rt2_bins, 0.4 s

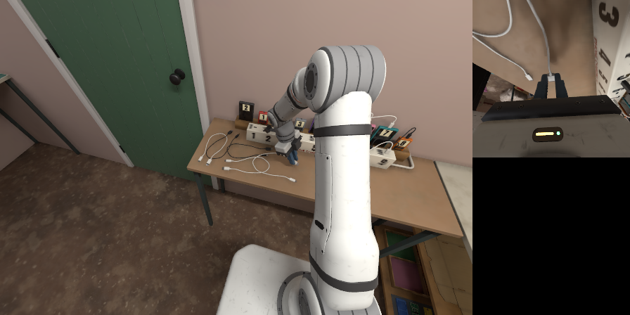R 549 95 55, -5 -43 -90, 92 -36 12, 14. Base. Camera -4 173 705, 59 19 -78, 30 -95 0

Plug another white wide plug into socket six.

0 136 105 148 166 89 90 255 128 128 128
